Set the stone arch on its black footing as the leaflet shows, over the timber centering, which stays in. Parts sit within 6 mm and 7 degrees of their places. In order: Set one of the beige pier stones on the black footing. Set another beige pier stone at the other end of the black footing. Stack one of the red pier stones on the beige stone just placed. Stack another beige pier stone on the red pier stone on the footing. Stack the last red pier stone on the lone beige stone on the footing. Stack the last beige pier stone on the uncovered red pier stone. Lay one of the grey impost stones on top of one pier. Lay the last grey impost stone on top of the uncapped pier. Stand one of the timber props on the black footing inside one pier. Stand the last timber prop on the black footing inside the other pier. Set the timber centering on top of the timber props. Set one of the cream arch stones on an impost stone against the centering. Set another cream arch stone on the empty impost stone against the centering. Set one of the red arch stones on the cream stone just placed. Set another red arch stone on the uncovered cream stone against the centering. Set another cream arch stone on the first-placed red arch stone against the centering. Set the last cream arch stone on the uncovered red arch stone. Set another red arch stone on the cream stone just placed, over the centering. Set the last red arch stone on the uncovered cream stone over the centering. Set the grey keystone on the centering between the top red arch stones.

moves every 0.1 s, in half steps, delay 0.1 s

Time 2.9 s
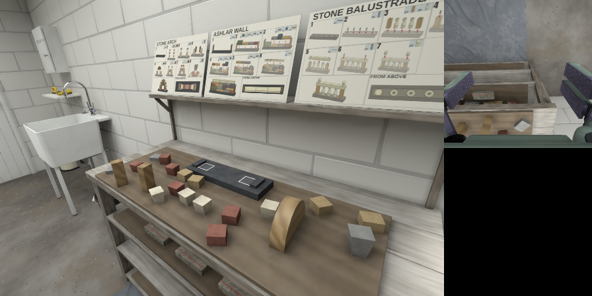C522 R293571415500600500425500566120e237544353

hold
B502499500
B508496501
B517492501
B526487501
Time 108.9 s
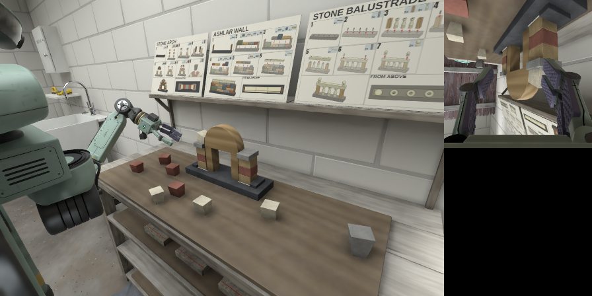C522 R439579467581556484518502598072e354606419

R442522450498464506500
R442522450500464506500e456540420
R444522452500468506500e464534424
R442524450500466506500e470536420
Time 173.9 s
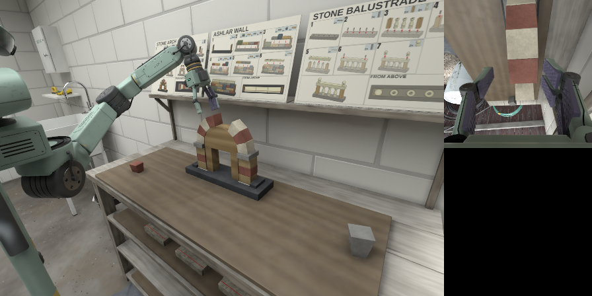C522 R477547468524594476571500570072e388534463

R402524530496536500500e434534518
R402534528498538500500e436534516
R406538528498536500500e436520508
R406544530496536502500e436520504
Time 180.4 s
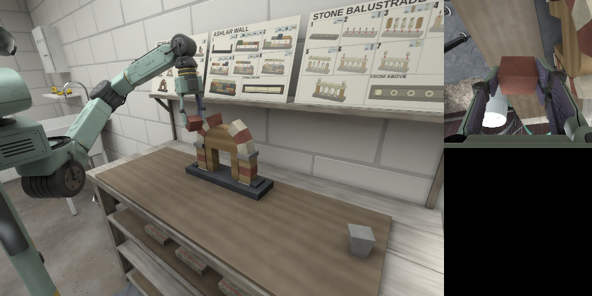C522 R472551440504599485583505555050e385528461

R600492538508472500500e588492470
R590500550510472500500e576494468
R574508556510474498500e562500472
R552510552508480498500e542504480
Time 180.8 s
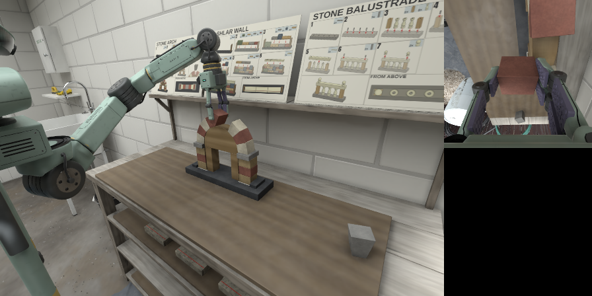C522 R491549446505599490571504570050e406527454

R532508538504488498500e526502488
R516506522504494498500
R504502512
hold
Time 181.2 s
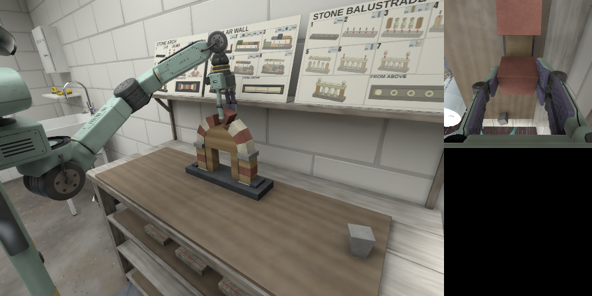C522 R499551454506600495563500578050e413528451

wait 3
R500500500
R500500502
hold
hold
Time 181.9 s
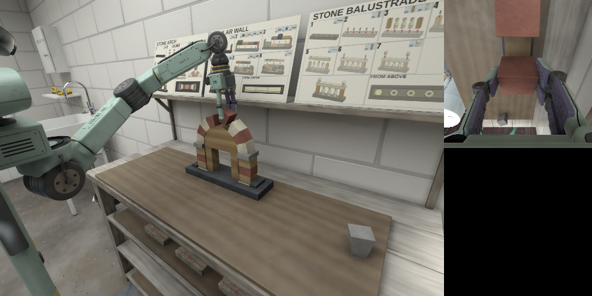C522 R499551455507600495563500577050e413528451

hold
R502506496500500502500
R504512494
R506516494
R504516496
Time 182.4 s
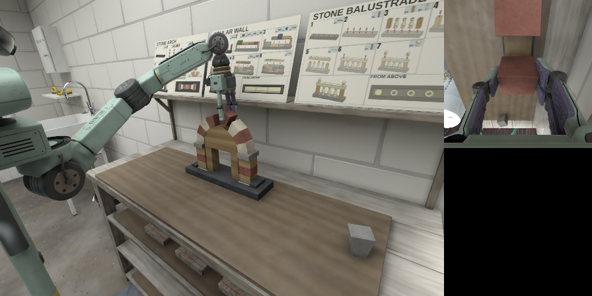C522 R500553454506600495563500577050e414528451

R504512496
R504508498
R502506498
R500506498500500500513
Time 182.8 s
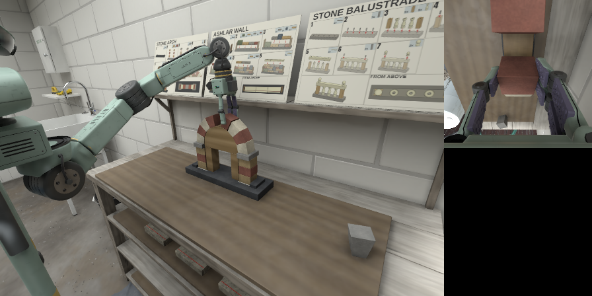C522 R501556453506600495563500577050e414530452

R500502500
hold
hold
hold
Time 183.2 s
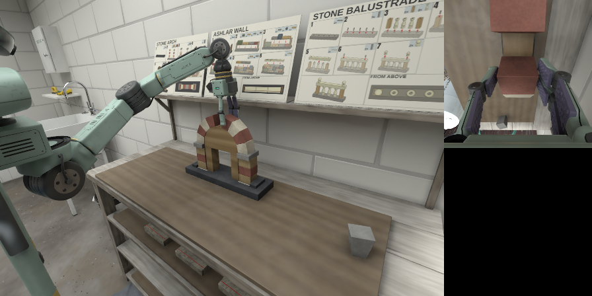C522 R501556453506600495563500577061e414530452

hold
R500498500
R500490500
R498476500500500500509
R498456502
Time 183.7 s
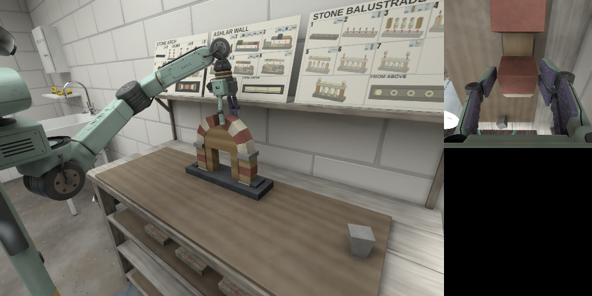C522 R501556453506600495563500577063e414530452

R502444496500498500500
R522462462498496496500e520480472
R544490426496494492500e520490478
R554512412494492490500e522502486
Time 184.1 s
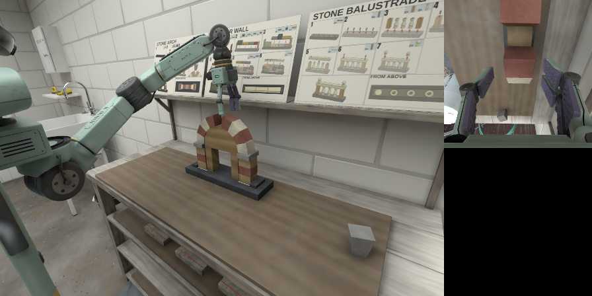C522 R502546450507600494562500578072e418526447

R556522408494492488500e528518494
R556526410494492488500e532528496
R560528408492492488500
R558530414494492488500
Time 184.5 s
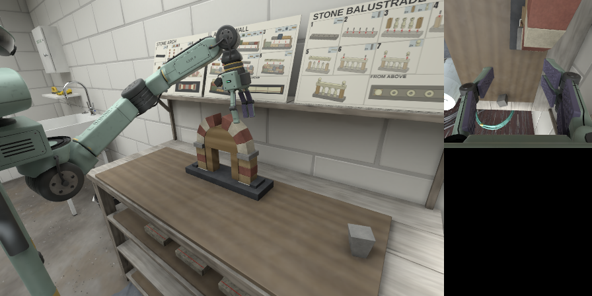C522 R514550430515598491557499582072e424529444

R558534412494492488500e540534488
R556534416492492488500
R558536416492492488500
R558538418494492488500
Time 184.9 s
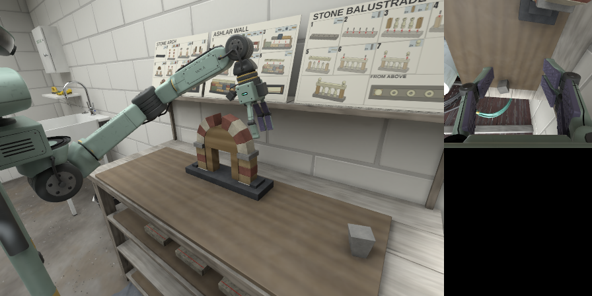C522 R527557410524596487552499586072e433536441

R560540418494492488500e534520472
R560542420494492488500e532518470
R560546420494492486500e536524470
R562550424494492486500e536528468
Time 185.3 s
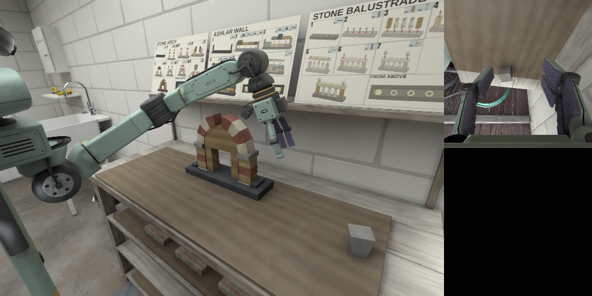C522 R540566392532593484546499589072e442540434

R562552430494492488500e536528464
R562556432494492488500e536530462
R562558434494494486500e536536462
R564564442494492486500e532538462
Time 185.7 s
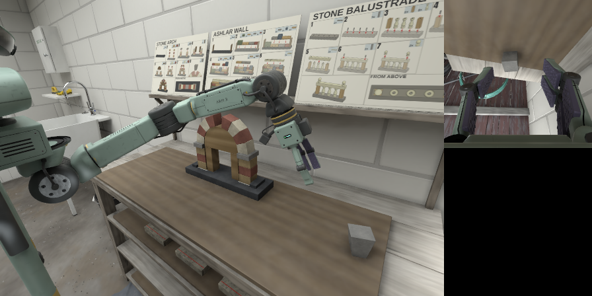C522 R552576377540590483542499591072e450546425

R562568450494492488500e530538460
R560570458494492488500e526542464
R554566468494492488500e522540470
R538550484
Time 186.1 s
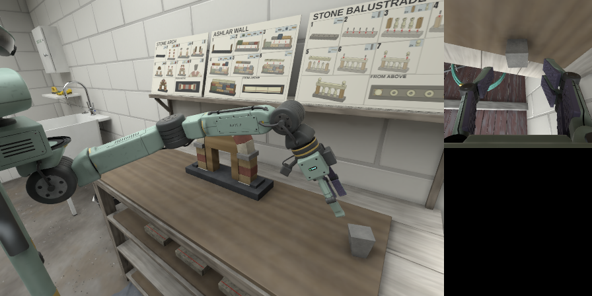C522 R567592363550585481536500593072e457555415

R524534492498498494500
R512514500
hold
hold
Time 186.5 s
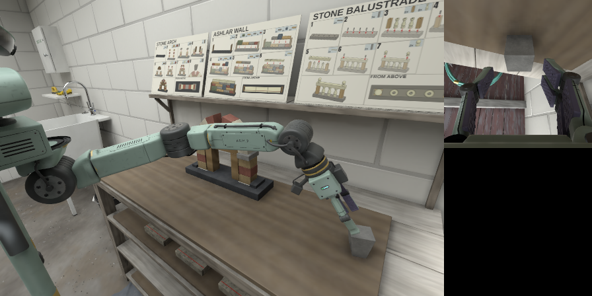C522 R573600360554582480534501594072e459560412

hold
R506508500
R512520496
R522534492500498500500
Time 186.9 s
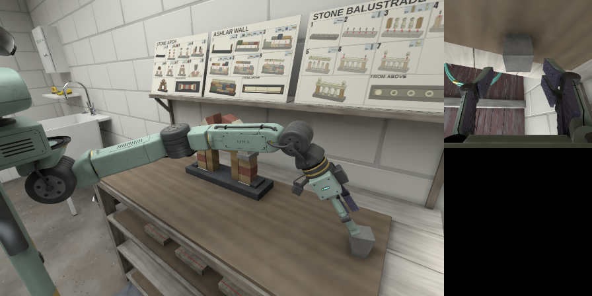C522 R574601360554582480534501594072e459561411

R528540492502498500492
R526538492
R522532494500500498487
R514520496
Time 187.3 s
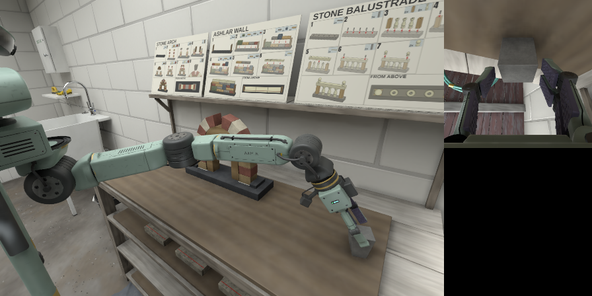C522 R579609358554582481533500594064e462566404

R508512498
R504504498
hold
hold
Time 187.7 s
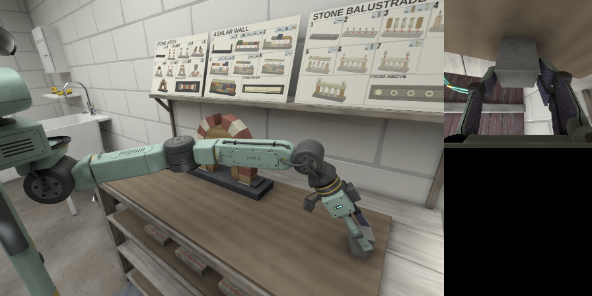C522 R581612358554582481533500594059e463568401

R500500500500500500484
hold
R500500500
hold
hold
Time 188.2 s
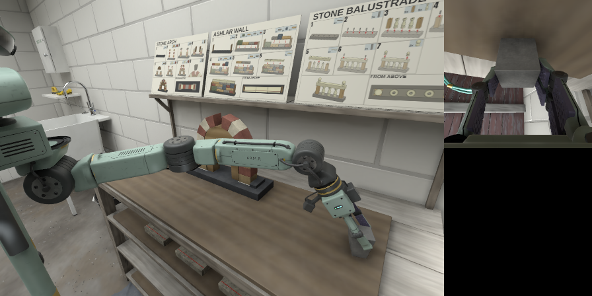C522 R581612358554582481533500594050e463568401

hold
R500498500
R500490500
R498478502
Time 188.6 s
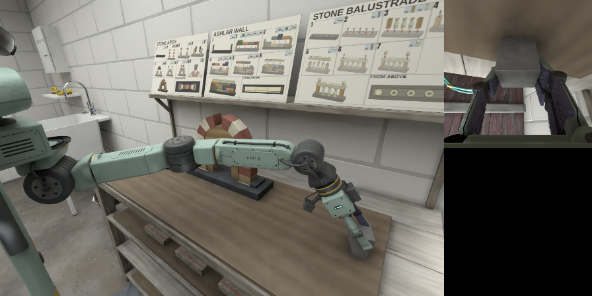C522 R581612358554582481533500594050e463568401

R494456506500500500504
R486438516500502500500e492464520
R472428532500504500500e482458548
R458422548500506500500e472460572
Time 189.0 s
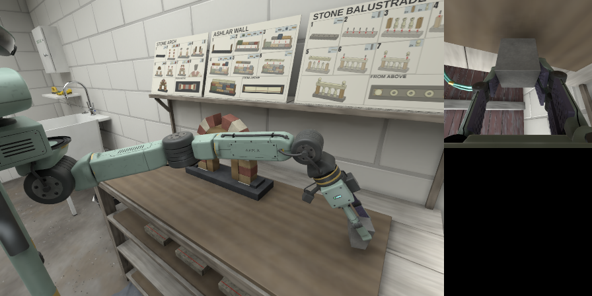C522 R579604359554582481533500594050e462564403

R450424558500508500500e468464578
R448428560500508500500e464466574
R446428562500508500500e462468570
R446432562500508502500e458470562
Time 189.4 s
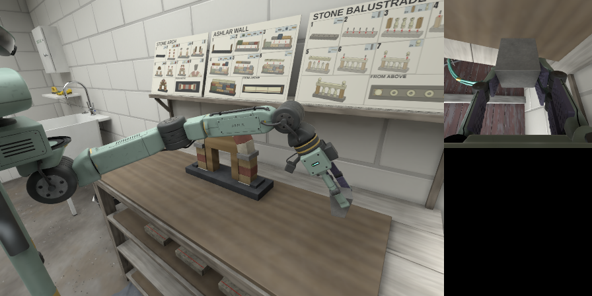C522 R569588371554582479538499593050e455555420

R444432564500506502500e454470560
R442434564500508500500e454474558
R442436566500508500500e454478554
R444438568498506502500e452478548
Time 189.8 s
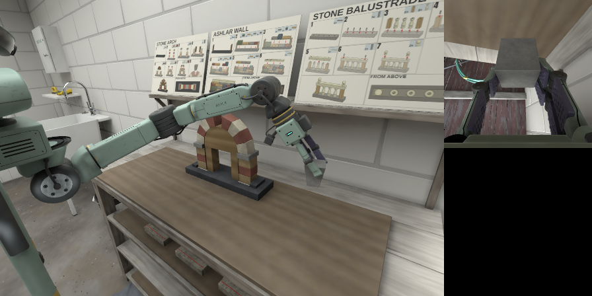C522 R557573385552582476543499590050e445549434

R442442566498508502500e452480544
R440444568500508500500e452486544
R440442570500508500500e450484540
R440444570500508500500e450484536
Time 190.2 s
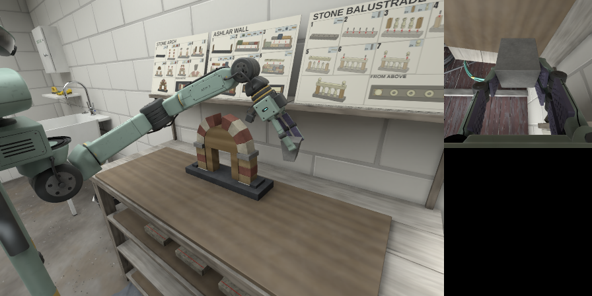C522 R546562398551582473547500588050e435545444

R438448570500506500500e452488534
R438450572500506500500e452490532
R438452574500508502500e454490526
R436454574500508502500e454490524
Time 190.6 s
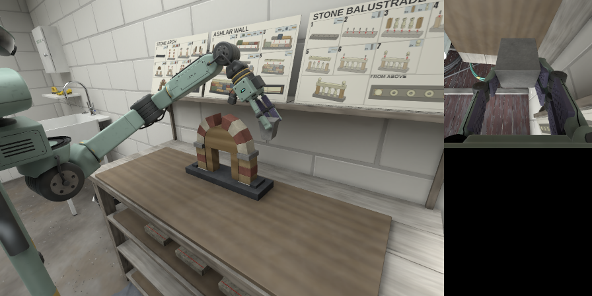C522 R531549416550582471552499586050e423542452

R434458576500508500500e452494526
R434462578500506500500e452496524
R432466580500506500500e454498522
R430468580500508500500e456498518
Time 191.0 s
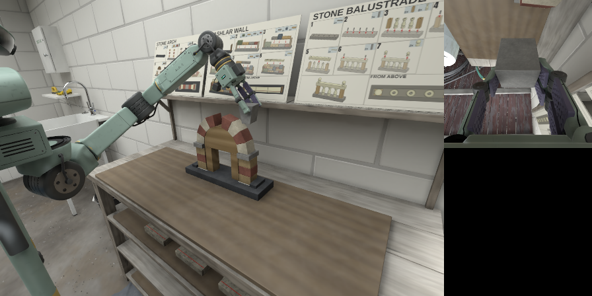C522 R517540432548582468556500583050e413541458

R432476578500508500500e458500518
R434484580500506500500e458502518
R438498572498506500500e460508518
R450510558498506502500e466512514
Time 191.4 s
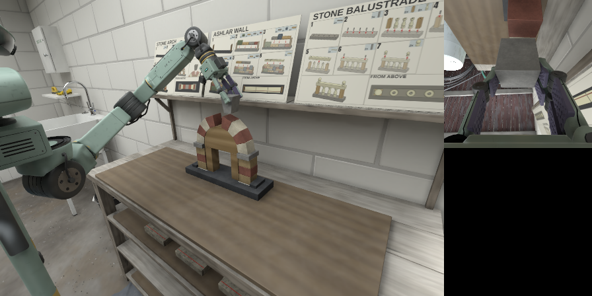C522 R502535449546582466561499580050e403541462

R470518536500504502500e478516512
R486518516
R494510506
R498502502
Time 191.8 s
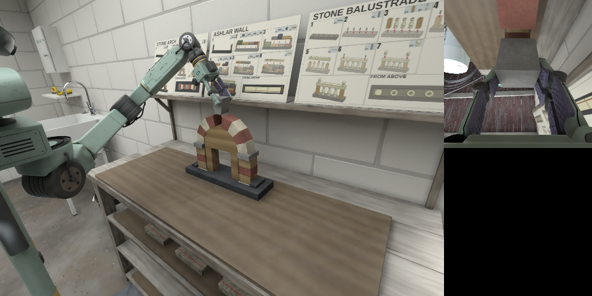C522 R495538458544582464563500578050e398544465

hold
hold
R500506500
R500516500
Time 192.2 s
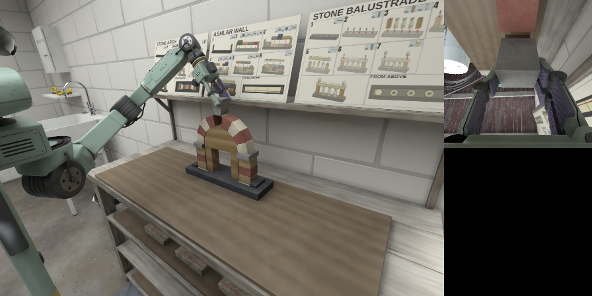C522 R495539458544582464563500578050e398544466

R498524500500502500500
R498526500
R500524500
R500524500
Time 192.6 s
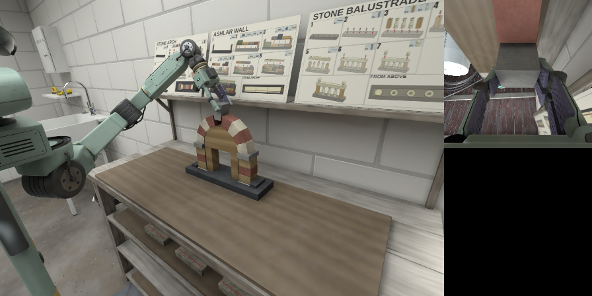C522 R494545458544582464564500577050e397548467

R498520500
R498516500
R500512500e492504502
R500508500
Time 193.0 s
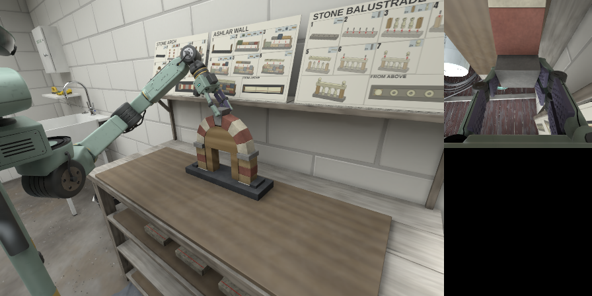C522 R495549458544582464564500577050e395552469

R498504500
R500504500500500500513
R500502500
hold
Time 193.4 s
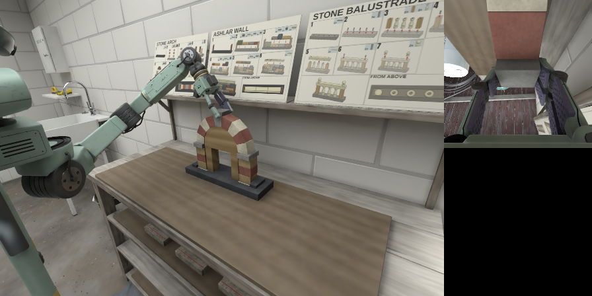C522 R495550458544582464564500577054e395552469

hold
hold
R496494504
R492484506
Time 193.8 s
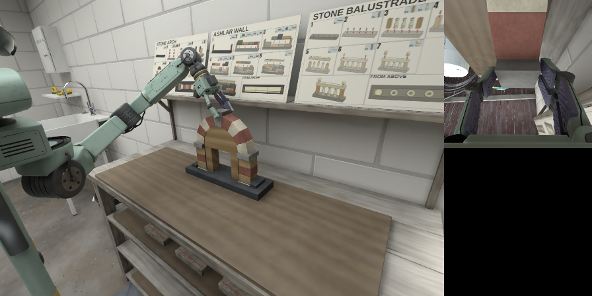C522 R494550458544582464564500577063e395552469

R484468512
R474458516
R458452502
R446456482e462478500
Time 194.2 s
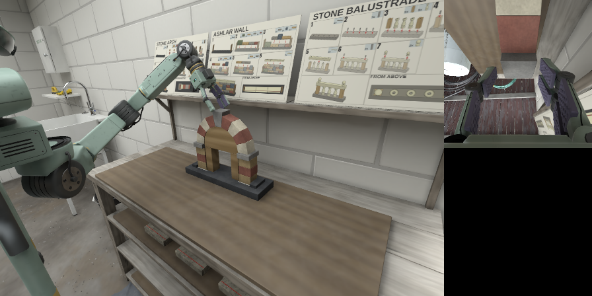C522 R490543461544582464564500577063e394549468

R440472454e448492506
R438492434e444508510
R442502426e444510508
R442506422
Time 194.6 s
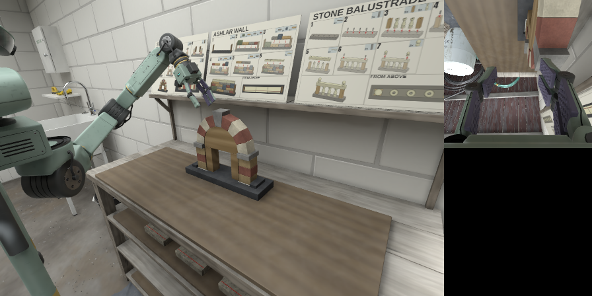C522 R476538450544582464563499577063e383547469

R450506432
R460506446
R472504460
R484502476e488500500
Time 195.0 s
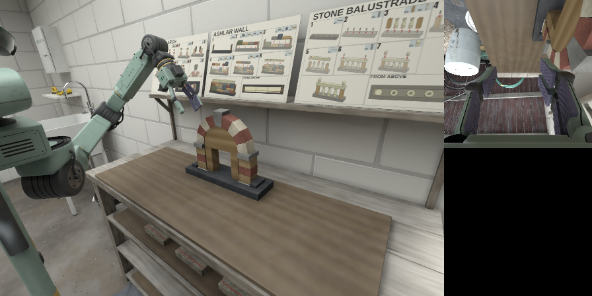C522 R466539436545582464563499577063e374550471

R494502488e492500500
Re498500500
hold
hold
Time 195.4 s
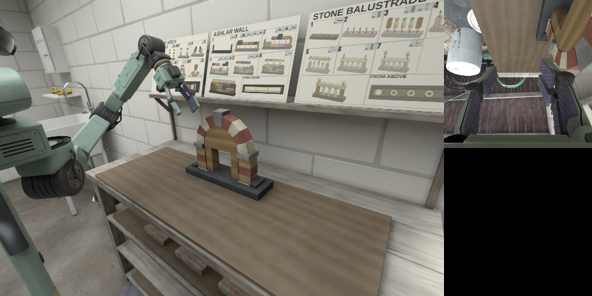C522 R465539434544582464563500577063e372550471

hold
hold
hold
hold
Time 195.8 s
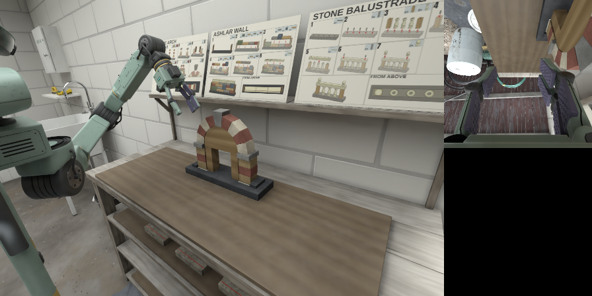C522 R465539434544582464564500577063e372550471

hold
hold
hold
hold
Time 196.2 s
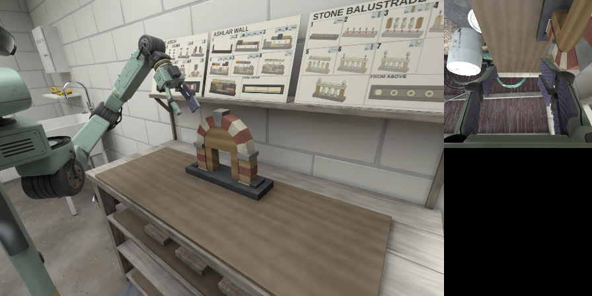C522 R465539434544582464564500577063e372550471

done
